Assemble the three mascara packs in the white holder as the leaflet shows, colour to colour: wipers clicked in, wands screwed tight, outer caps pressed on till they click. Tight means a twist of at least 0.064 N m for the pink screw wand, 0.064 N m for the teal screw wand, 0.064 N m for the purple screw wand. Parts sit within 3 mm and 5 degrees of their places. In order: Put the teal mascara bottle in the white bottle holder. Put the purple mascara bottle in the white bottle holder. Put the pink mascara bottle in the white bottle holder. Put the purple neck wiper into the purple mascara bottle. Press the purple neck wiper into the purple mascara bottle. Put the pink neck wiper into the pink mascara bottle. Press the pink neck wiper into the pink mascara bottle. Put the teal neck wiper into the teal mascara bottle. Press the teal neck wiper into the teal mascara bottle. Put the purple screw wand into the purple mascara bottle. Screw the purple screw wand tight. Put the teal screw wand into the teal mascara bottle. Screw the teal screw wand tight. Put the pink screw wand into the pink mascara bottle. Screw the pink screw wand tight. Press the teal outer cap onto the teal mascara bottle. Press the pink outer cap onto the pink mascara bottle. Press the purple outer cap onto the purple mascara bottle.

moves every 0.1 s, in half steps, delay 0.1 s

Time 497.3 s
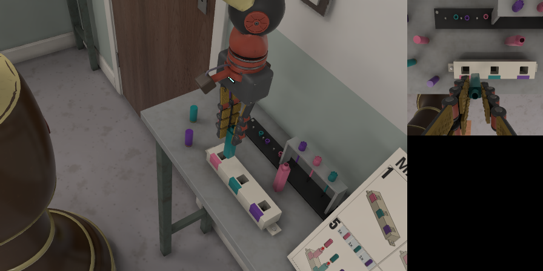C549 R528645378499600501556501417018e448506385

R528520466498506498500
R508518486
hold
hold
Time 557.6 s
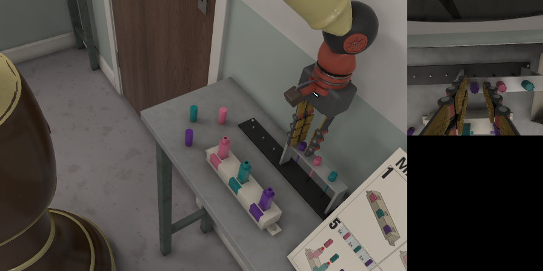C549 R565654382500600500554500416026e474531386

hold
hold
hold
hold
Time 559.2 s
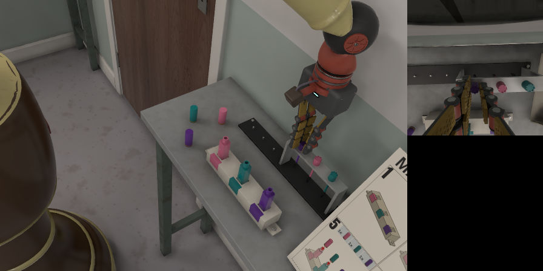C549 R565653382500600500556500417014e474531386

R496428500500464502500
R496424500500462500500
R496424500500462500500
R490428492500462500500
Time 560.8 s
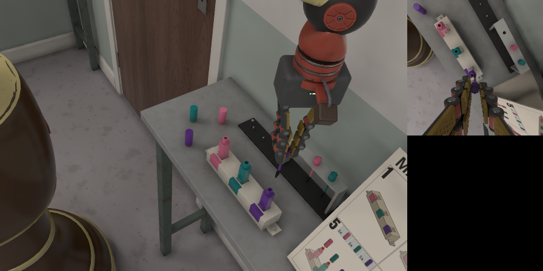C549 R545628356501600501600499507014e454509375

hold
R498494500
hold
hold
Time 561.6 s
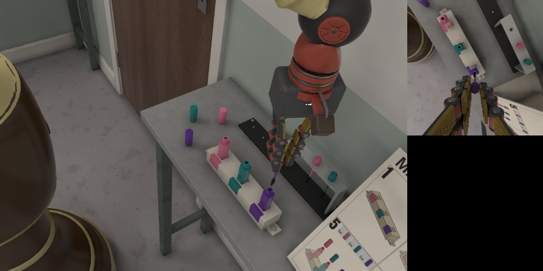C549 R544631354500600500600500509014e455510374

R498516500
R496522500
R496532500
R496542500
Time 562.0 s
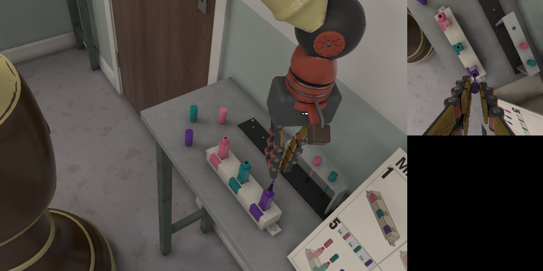C549 R544636354500600500600500509014e456512374

R496550502
R496550502
R498546500
R498534500
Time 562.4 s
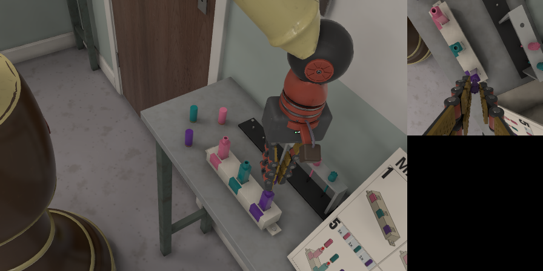C549 R544646354499600500600501509014e460517373

R496524500
R496516500
R496514500500506498500
R498508500500542498500
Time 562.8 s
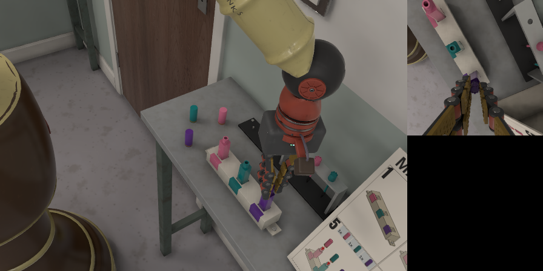C549 R544653354500600500600500509014e462520372

R496500500500584500500
R496498500500606500500
R496498502500610500500
R496498502500608500500
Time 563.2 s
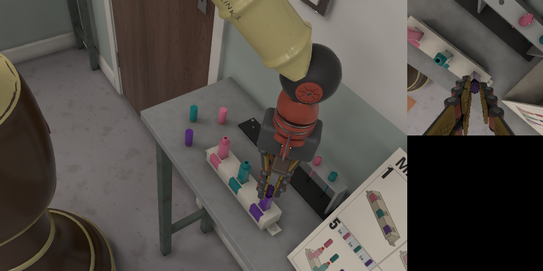C549 R544654354500600500592500461014e462521372

R496498502500608500500
R496498502500608500500
R496498502502610500500
R496498502502610500500
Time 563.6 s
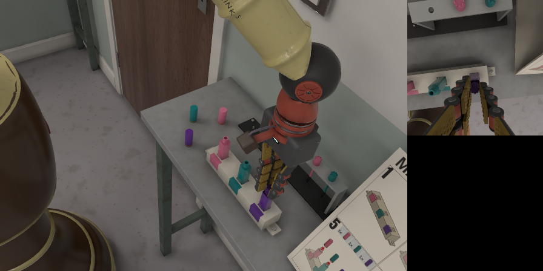C549 R544654354500600500537500407014e462521373

R496498500500610500500
R496498502500608500500
R496498502500608500500
R496498502500610500500
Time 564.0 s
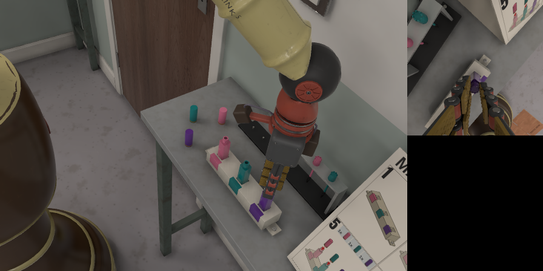C549 R544654355500600500460500408014e462521373

R498498502502610500500
R498498502502608500500
R498498500500608500500
R498498502500610500500
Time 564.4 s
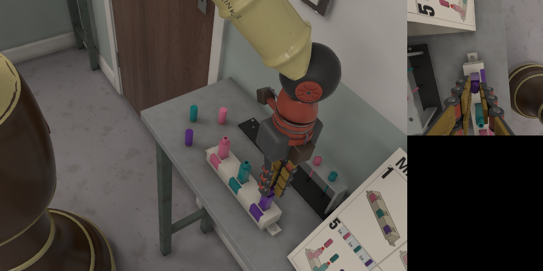C549 R544654355500600500407500464014e462521373

R498498502500610500500
R498498500500608500500
R498498500500608498500
R498498500500610498500
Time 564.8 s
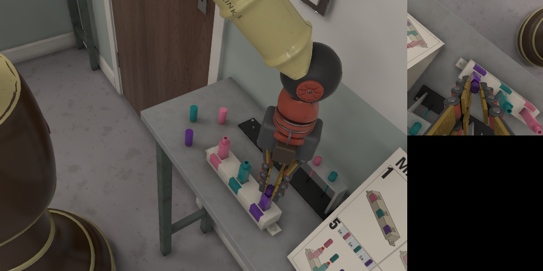C549 R544654355500600500409500541014e463521373

R498498500502610500500
R498498498502608500500
R498498498500602500514
R498498500500566500509
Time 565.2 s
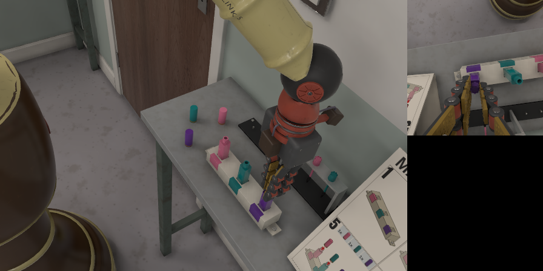C549 R544654355500600500465500594014e463521372

hold
hold
hold
hold
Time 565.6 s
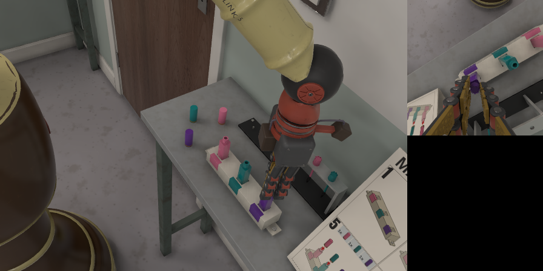C549 R544655355500600500494500600019e463521372

R496494500500492500500
R496494500500456500500
R496496502500414498500
R496496502500392498500
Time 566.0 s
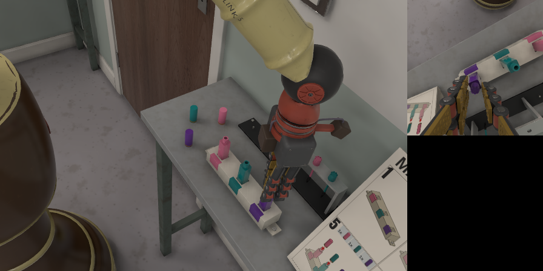C549 R544655355499600500481499598023e463521372

R496496502498388500500
R498496500498388500500
R496496502500386500500
R496496500500386500500
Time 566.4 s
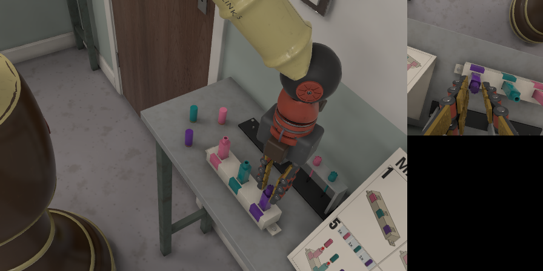C549 R544655355500600500417500555023e463521373

R494496500500388500500
R496496500500388500500
R496496500500388500500
R496496500500388500500
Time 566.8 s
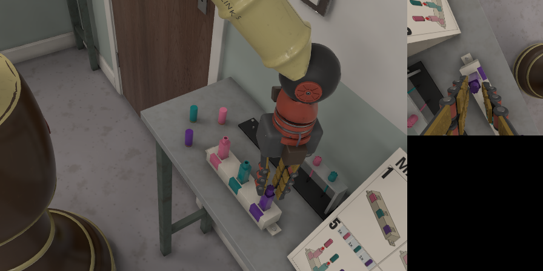C549 R544654355500600500403500476023e462521373

R496496498500388500500
R496496498500388500500
R496496498500388500500
R496496500498386500500
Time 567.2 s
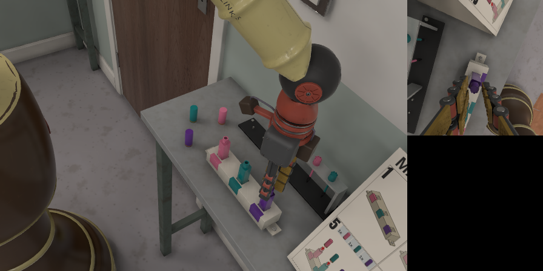C549 R544654355500600500450500413023e462521372

R498496500498386500500
R498496500500388500500
R498496498500388500500
R498496498500388500500
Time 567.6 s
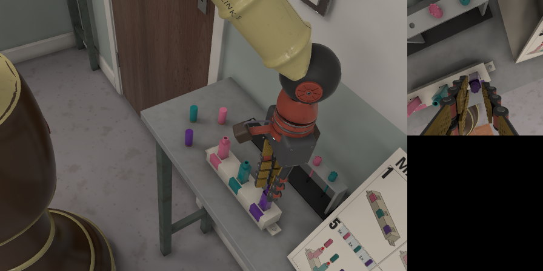C549 R544654354499600500530500404023e462521372

R498496500500388498500
R498496500500388498500
R498496500500388500500
R500496502498386500500
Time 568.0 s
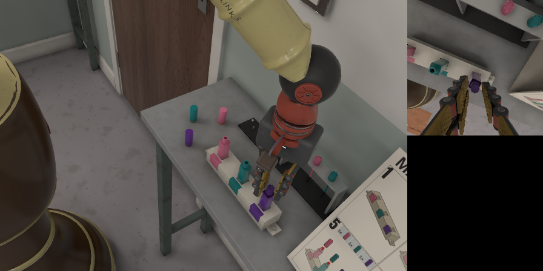C549 R544654354500600500590500456023e462521372

R500496502498386500500
R498496502500388500500
R498496500500388500500
R498496500500388500500
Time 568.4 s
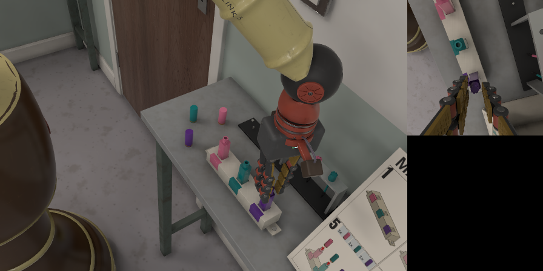C549 R544654354500600500593500536023e463521372

R498496502500394500500
R498496502500432500500
Re508498500
hold
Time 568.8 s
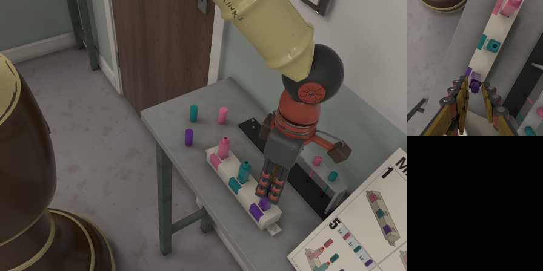C549 R544654354499600500549500587023e463521372

R496494500500500498487
hold
hold
hold
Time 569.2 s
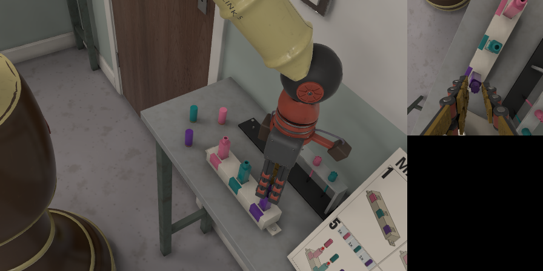C549 R544654354500600500547500588023e463521372

hold
hold
hold
hold
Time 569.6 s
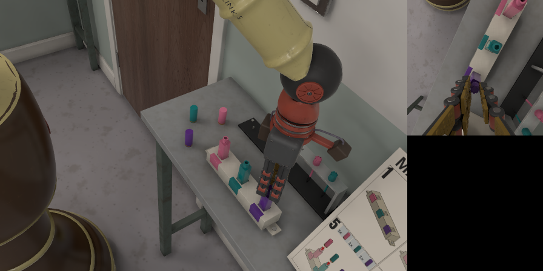C549 R544654354500600500548500588014e463521372

hold
R498496500500500500495
hold
hold
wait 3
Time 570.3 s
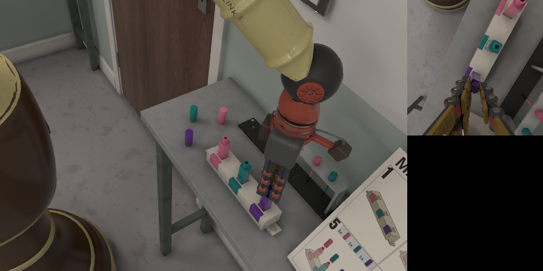C549 R544654354500600500548500588014e463521372

hold
R496496500500546500500
R496496500500592500500
R496496500500612500500
R496496500500612500500
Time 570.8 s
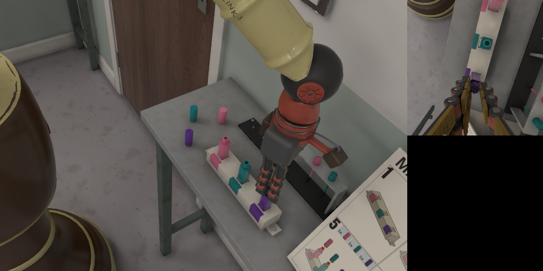C549 R544654354500600500573500569014e463521372

R496496500500612500500
R496496500500612500500
R496496500500612500500
R496496500500612498500
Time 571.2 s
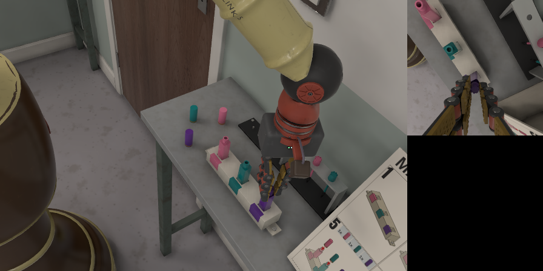C549 R544654354500600500600500494014e463521372

R496496500500612498500
R496496502500614500500
R496496502500614500500
R496496502500612500500
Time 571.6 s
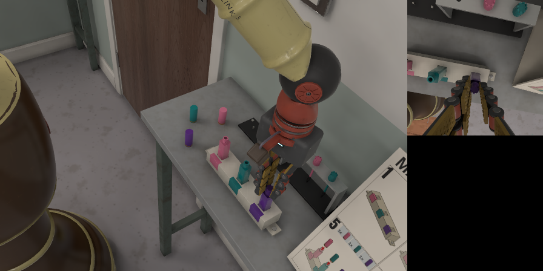C549 R544654354500600500564500423014e463521372

R496496502500612498500
R496496500500612498500
R496496500500612500500
R498496502500614500500
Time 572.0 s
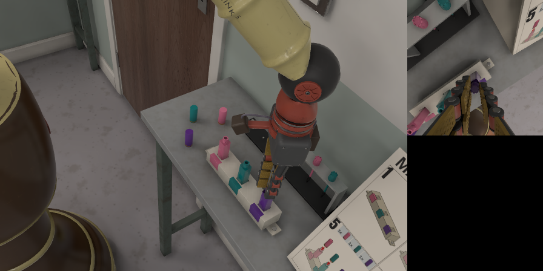C549 R543654355500600500488500401014e462520373

R498498502500614500500
R498498502500612500500
R498496500500612500500
R498496500500612500500
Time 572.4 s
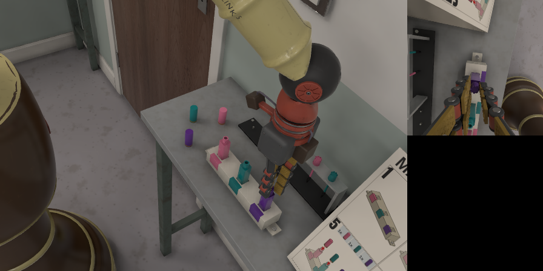C549 R544655355500600500419500441014e463521373

R498496500500612500500
R498496500500614500500
R498496500500614500500
R498496500500612500500
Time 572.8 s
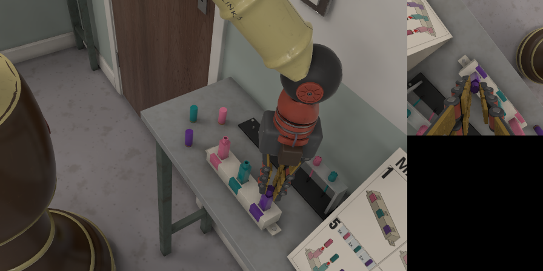C549 R544655355499600500402499518014e463521373

R498496500500612500500
R498496500500612500500
R498496500500612500500
R498496500500606500514
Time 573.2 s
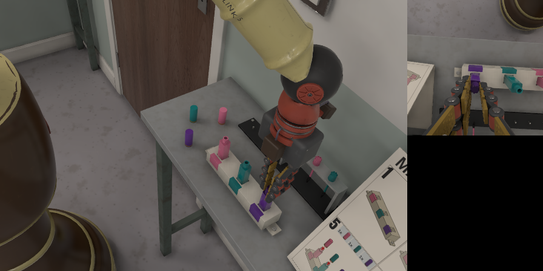C549 R544655355500600501446499584014e463521372

R498496500500568500509
R498496500498526500500
hold
hold
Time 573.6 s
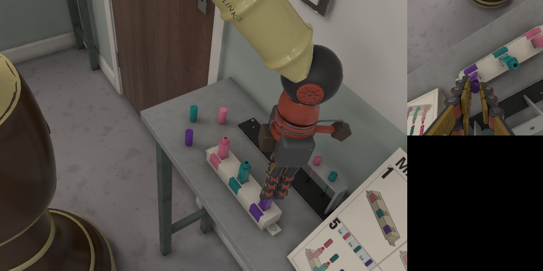C549 R544655355500600500494500600014e463521372

hold
R496496500500492500500
R496496502500454500500
R496496502500414500500
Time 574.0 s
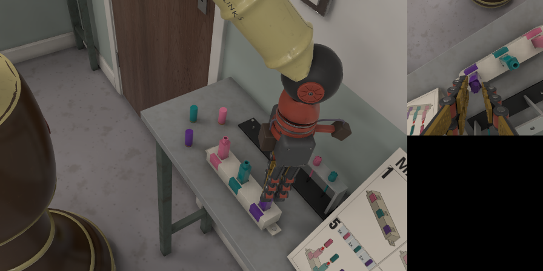C549 R544655355500600500492500600023e463521373

R496496502500392500500
R496496502500388500500
R496496502500388500500
R496496500500388500500
